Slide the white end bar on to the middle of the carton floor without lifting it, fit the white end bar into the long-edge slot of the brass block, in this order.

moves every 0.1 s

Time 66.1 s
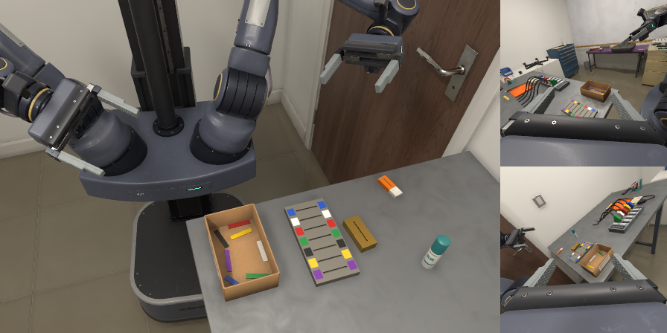C549 R448617369589533470459533415110e345585445 L552618409443519420425527560110e520585493

R500500500500500500460
R504503499499498501460 L499500499499500498500
R510508497498496503460 L498501498498501495500
R518515493497492506500 L496502496497503490500
R527522491496488509460 L495503494495504486500
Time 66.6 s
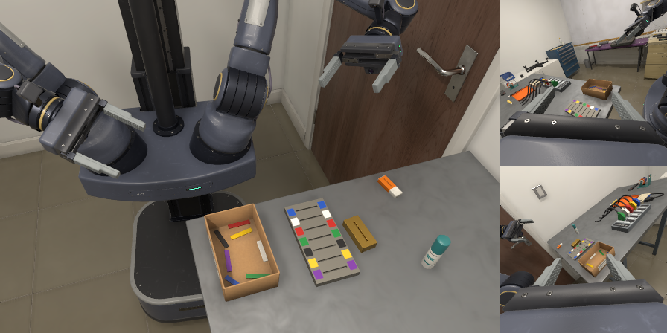C549 R454622367589538477465528411079e349581439 L551619408443522421430537561110e520586494

R532527489495486510460 L494504493494504484500
R535529488494485511472 L494505493493505482500
R534529488494485511500 L494504493493505482500
R534529488494484511500 L494503492493505482500
R534530488494484511500 L493504492493504482500
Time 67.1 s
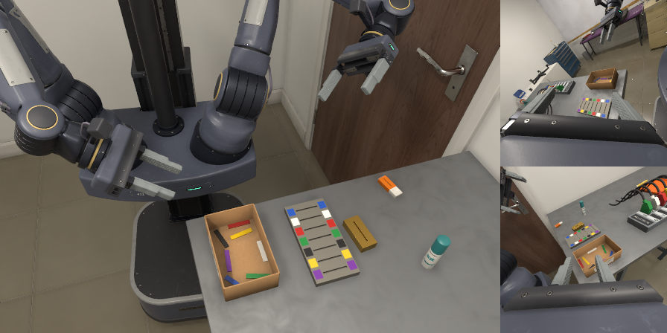C549 R472637361584555497487514402043e381567421 L548621404445530422451564559110e520588497

R533529488494484511500 L493504493493504482500
R532529488494485511500 L493504493493505481500
R533529488494485511500 L493504493494505481500
R533530488494485512500 L493504493493505482500
R531531488494485512500 L493503493493504482500
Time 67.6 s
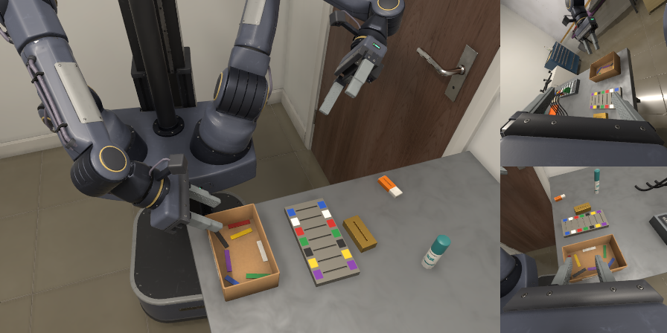C549 R488651355571570511511504401043e412570406 L545623400449537422477581553110e520592501

R528532491494487512500 L493503493493504482500
R525536493494490513500 L493503493493505482500
R522539497495493514500 L493503493494505482500
R517540500495496514500e543521501 L494503493494504483500
R512535501495498512500 L495502495495503486500
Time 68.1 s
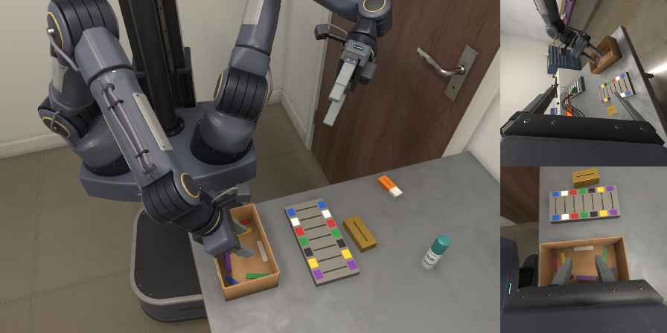C549 R502673352547587514528501404043e436580400 L542626396456543421512590542110e520595504

R509528502496500509500 L496502497496503490500
R504516501498501505500 L497500498497502494500
R500507501
hold
R499499501500500500500
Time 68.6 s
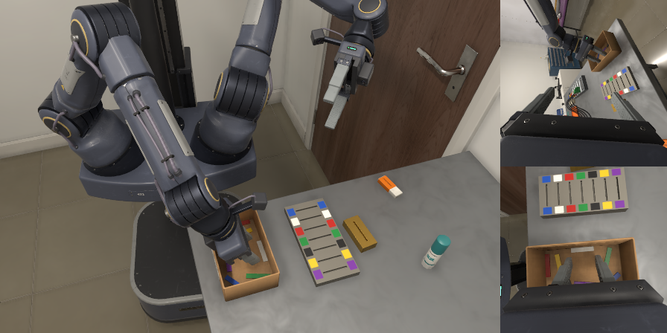C549 R503679352541591512527500404043e443584401 L541626395458543421520590539110e521597505

hold
hold
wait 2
R498499500 L497499501
hold
hold
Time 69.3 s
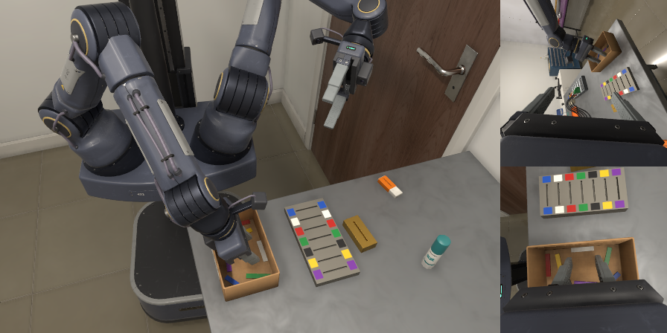C549 R503679352541591512528500404043e443584401 L541626395458543421519590539110e520597505

hold
R500500501499500503500
R501501502498500507500
R503502502496500512500
R504503502495500515500
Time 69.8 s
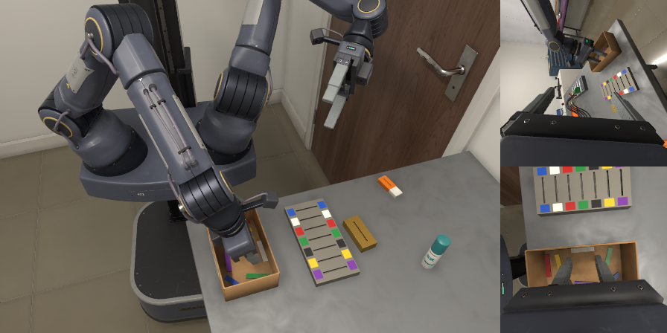C549 R504680352529595509527500404043e448586404 L541626395458543420519590539110e520597505

R505504503494500517500
R505503503495500518500
R504503502495500516500
R503503501496500513500
R502507501497500508500
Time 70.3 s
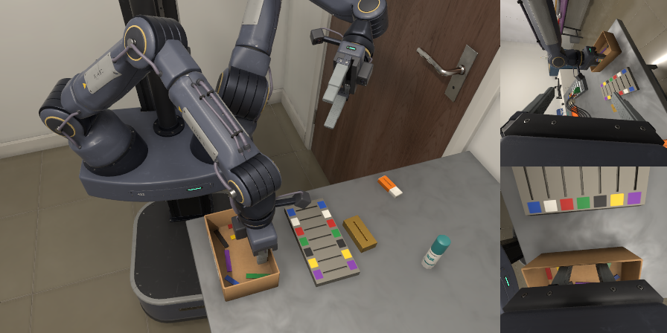C549 R507682353502600501528500404043e460596411 L541626395458543421519590539110e520597505

R501510501499500504500
R500507501
hold
hold
R495503500
R492504499
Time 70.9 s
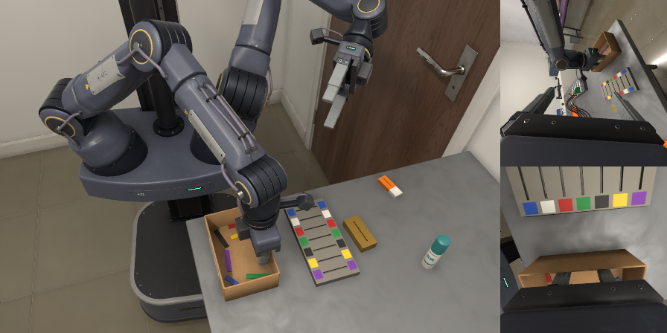C549 R507684353500600500527500404043e462598411 L541626395458543420519590539110e520597505

R488504498
R487504497
R486504497
R487504497 L499499500
R487504497
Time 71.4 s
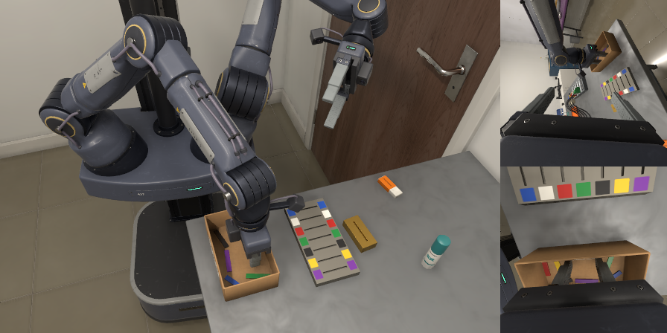C549 R503684353501600500527500404043e460595411 L541626395458543420519590539110e520597505

R487504497
R486504497
R486504497
R487504497
R488503498
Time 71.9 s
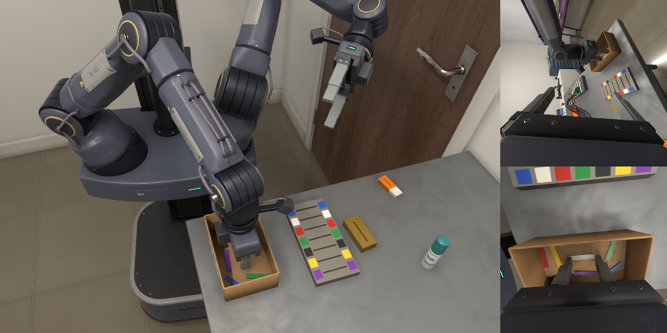C549 R498684351501600500527500404043e458593411 L541626395458543420519590539110e520597505

R491500498
R496497499500500501513
R502495501
R505495503
hold
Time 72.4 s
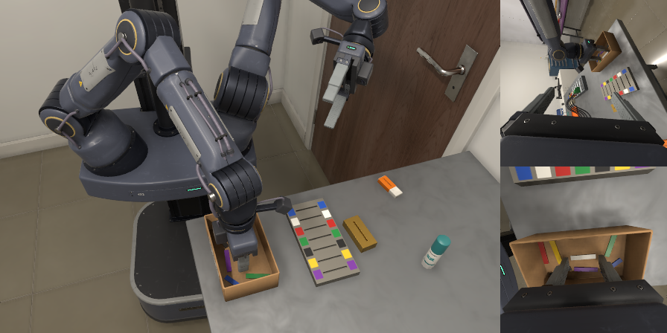C549 R497682351499600500527500404056e457593411 L541626395458543421519590539110e520597505

R501499501
hold
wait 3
R500503500e504503502
R500506501500500500489 Le502502501
R500506501
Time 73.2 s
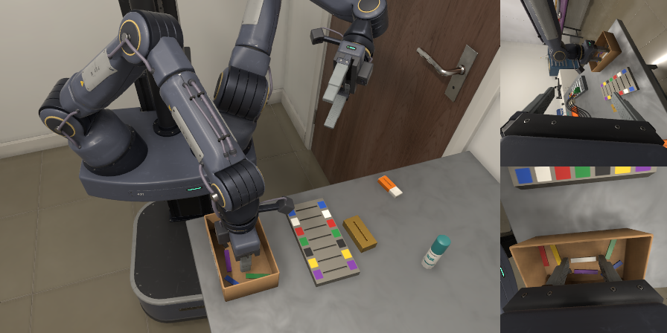C549 R498683351500600500527500404056e459594411 L541626395458543421519590539110e520597505

hold
hold
hold
hold
hold
hold
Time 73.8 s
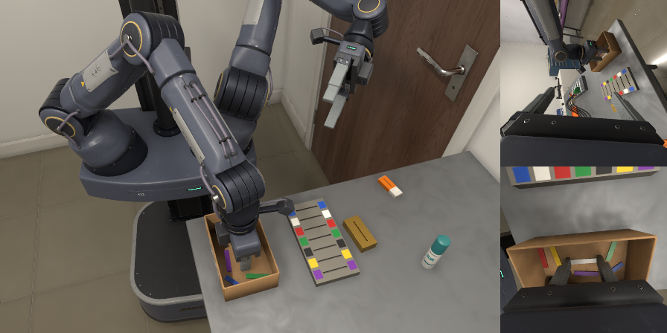C549 R498684351499600500527501404049e459594411 L541626395458543420519590539110e521597506

R499490500500500498500 L497501498500501498460
R500479500499498496500 L494503495500502496460
R501464500499496494500 L490505490499503493460
R502456500498495492500 L488507487498504491460
R504457500498493488500 L485509484497505489460
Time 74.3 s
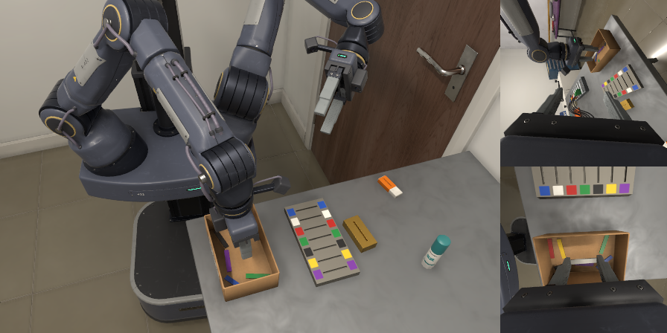C549 R499669351510600498533495406049e452587413 L537629390458546422531588536071e522597504

R506464502497491486500 L484510482497505488460
R508477502497490484500 L483510481497506487460
R510488503497490484500 L484510482497506487466
R510492502497490483500 L485510481497506487500
R509492502497490483500 L484510481497505487500
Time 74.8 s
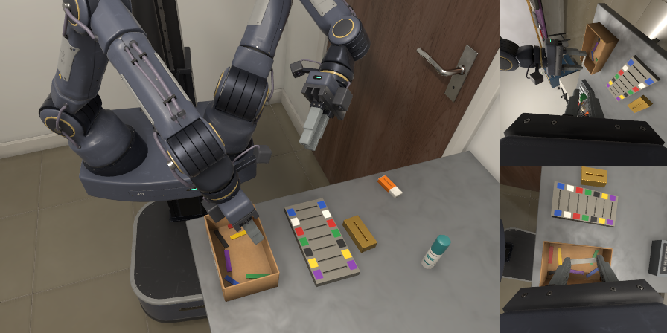C549 R504660352538592497545478414049e439578413 L529634380461551423554580526016e528595500

R509492503497490483500 L484510482497505487500
R509492503497490483500 L484510482497506487500
R509491503497490484500e480495487 L484510481497506488500
R509491503497490483500 L484511480497506488500
R509491504497490483500 L484513479497505488500
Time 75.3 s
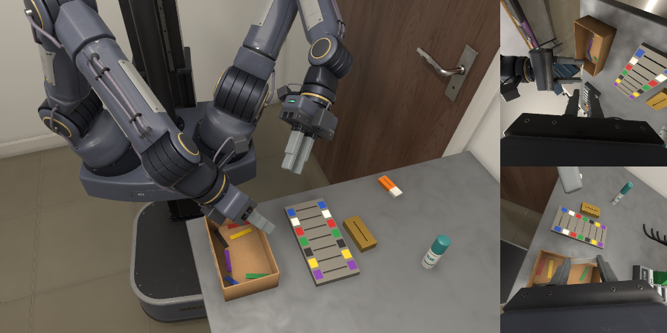C549 R509656353564577501551459424049e427574406 L521640370465555424573567516016e534590492

R508491504497490484500 L484514477497505488500
R508491505498490485500 L485515477498504491500
R507492504498491485500 L488515479499502494500
R505493503498493488500 L492512484499501496500
R503495502498495492500 L495507490
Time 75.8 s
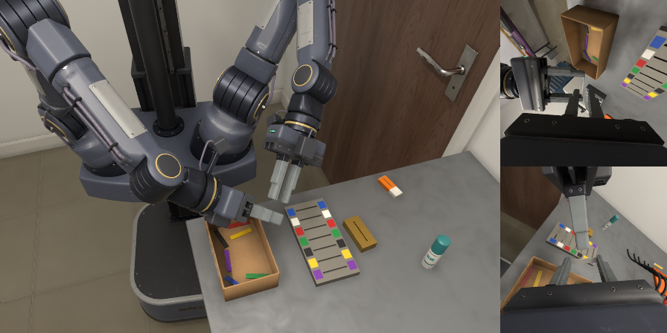C549 R513652355580559509549443434049e418575396 L515648359469557424581558510016e539583476

R501497503499497496500 L497503496
hold
R499499501
hold
hold
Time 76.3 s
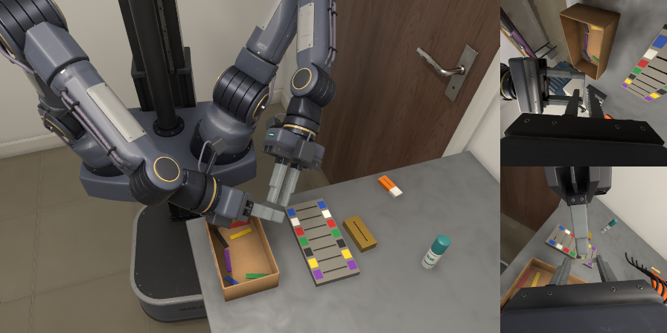C549 R514652355581558510549442435049e417576394 L515648359469557424581558510016e539583474

L497501498
L496504494
L495506492
L496505493500500500484
L497503496
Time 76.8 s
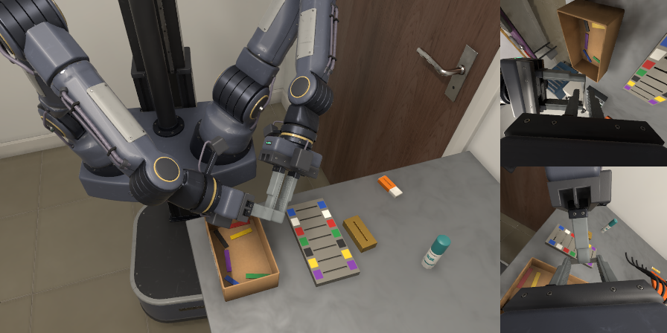C549 R514652355581558510549442435049e417576394 L514651356468557424581558510016e541582469

L498501498
hold
hold
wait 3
R499499501500500499511
hold
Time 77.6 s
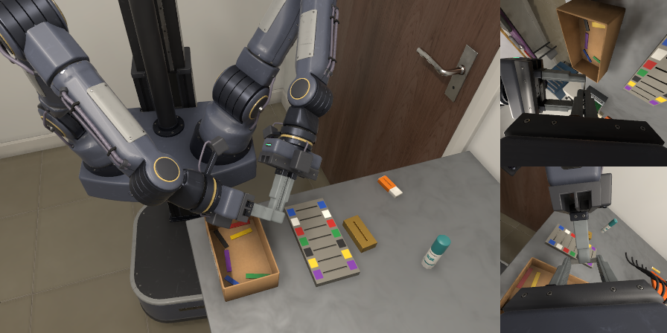C549 R514652355581558510549442435049e417576394 L513651355469557424581558510002e541582468

R499499501500500500500
hold
hold
R498499501
R495497501500500500520
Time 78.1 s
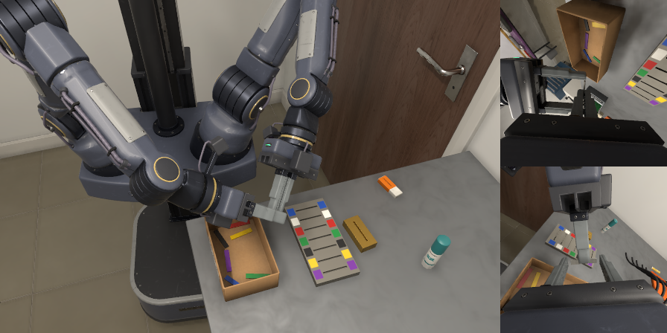C549 R514652355581558510549442435067e417576394 L513651355468557424581558510002e541582468

R490492500
R482487499500500500536 L501500501501500499500
R474482498 L506502502504500498500
R470480497 L515506504508500497500
R470479496 L523510505513500495500
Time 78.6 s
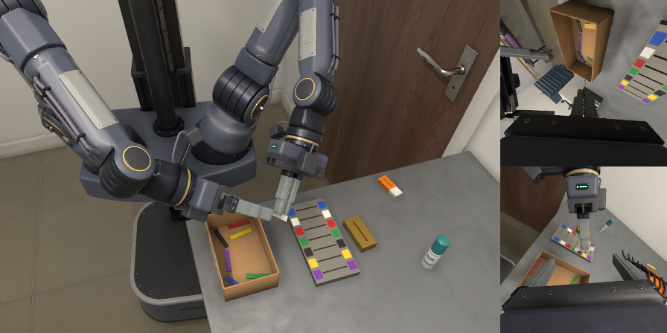C549 R503644354581558510549442435110e409572398 L518653356470564429583554514002e539580467

R474481497 L529512506516500494500
R480486498 L531512506517500493500
R487491500 L533513506517500493500
L533513506517500493500
L534513507518500492500
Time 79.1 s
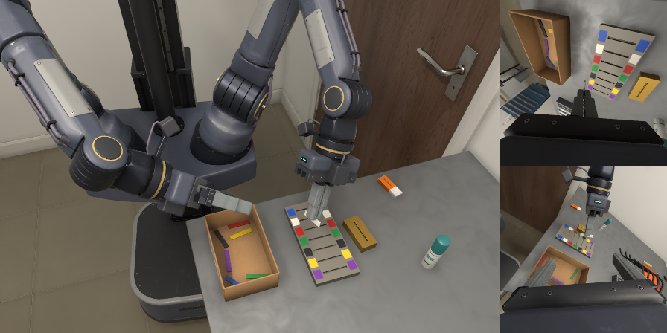C549 R495639353581558510549442435110e403570401 L535660358479585452589537528002e530572454

L534512507518500492500
R499499501 L534511507517500492500
L533511507517500493500
L532511508517500493500e483499450
L532511507517499493500
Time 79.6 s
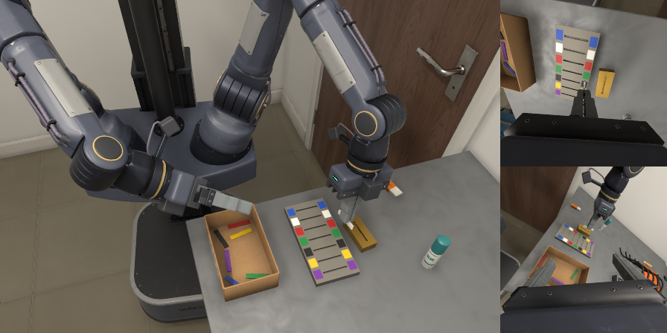C549 R495639353581558510549442435110e403570401 L553666361492598481592515536002e521569431

L529514507516500493500
L522521506513500494500
R499499501 L514524504510500495500
L506521502505500497500
L501514501502500499500
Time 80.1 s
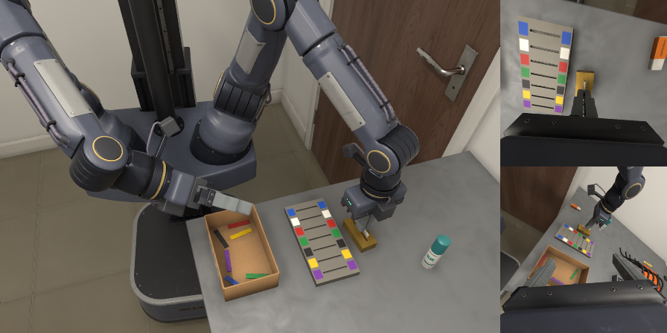C549 R495639353581558510549442435110e403570401 L562677363500600500593501537002e517573411

L499506501
hold
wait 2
L499500500
L500502500
L500503500
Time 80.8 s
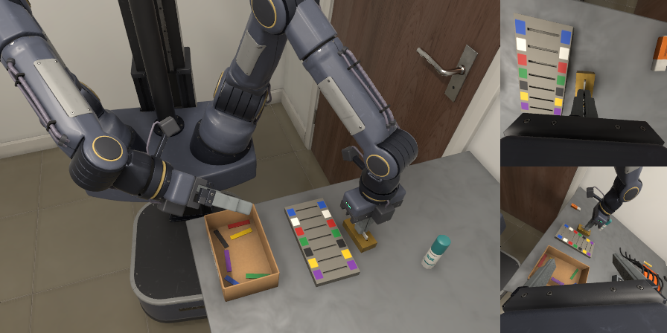C549 R495639353581558510549442435110e403570401 L561678363499600500593501537002e518574409

L500503500
L499503501
L499503501
hold
L499500501
hold
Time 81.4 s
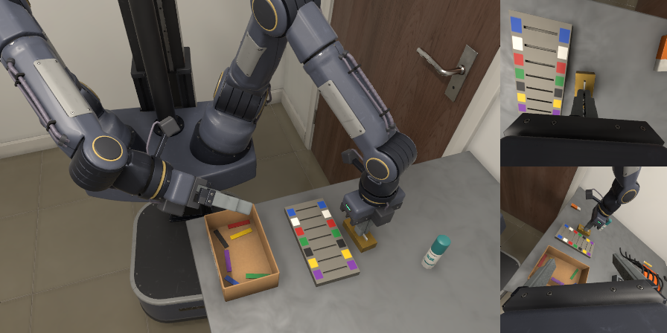C549 R495639353581558510549442435110e403570401 L562680363500600499593501537002e518575408

hold
hold
L499499501500500500514
hold
hold
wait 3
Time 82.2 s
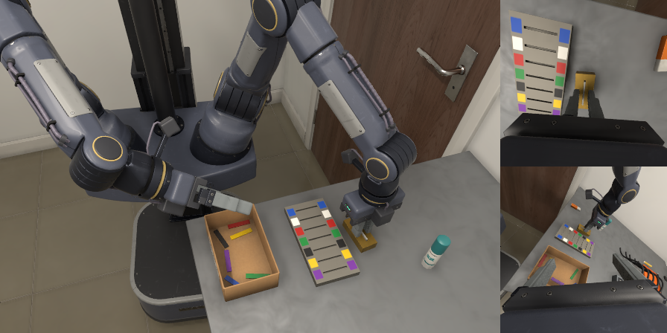C549 R495639353581558510549442435110e403570401 L562680363499600500593501537016e518575408

L499497501
L499489501
L499479501499500499540
L498468503495500495540
L495461505491500492540
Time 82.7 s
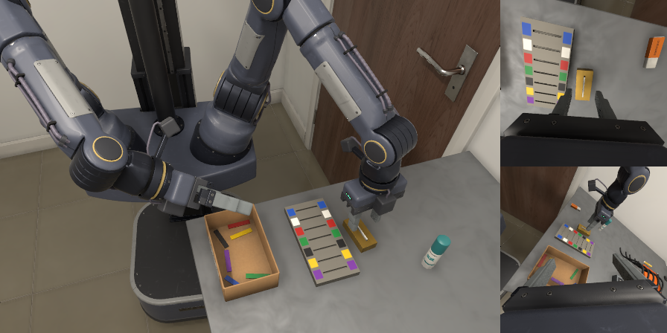C549 R495639353581558510549442435110e403570401 L562672363502600497593499537044e517572415

L494463507488500490540
L494470507488500489540
L495479506490500491537
L496486504492500494500
L498492502
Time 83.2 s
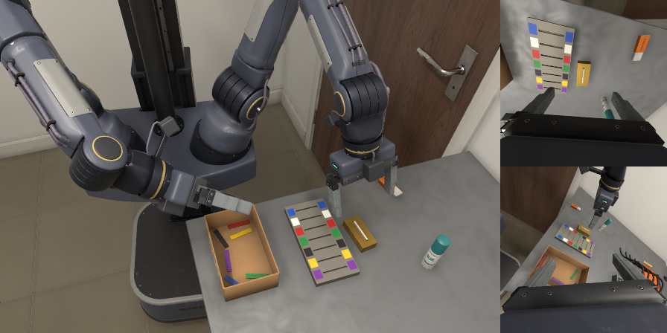C549 R495639353581558510549442435110e403570401 L559658366518596477592492538110e527570447

hold
hold
hold
hold
hold
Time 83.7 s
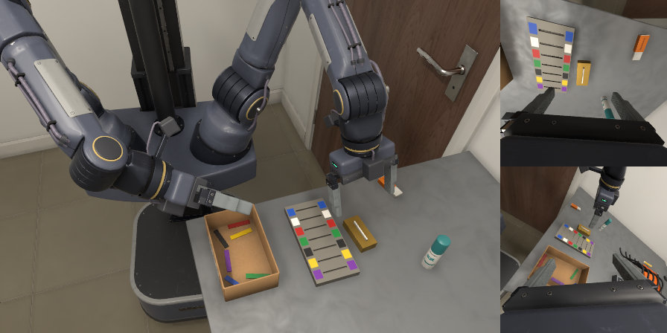C549 R495639353581558510549442435110e403570401 L559658366518596477592492539110e528571448

hold
hold
hold
hold
hold
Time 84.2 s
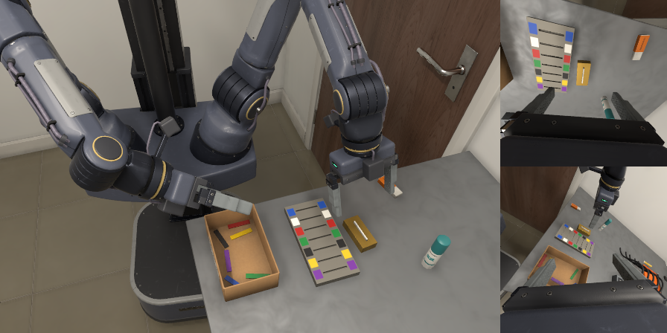C549 R495639353581558510549442435110e403570401 L559658366518596477592492539110e528571448

done
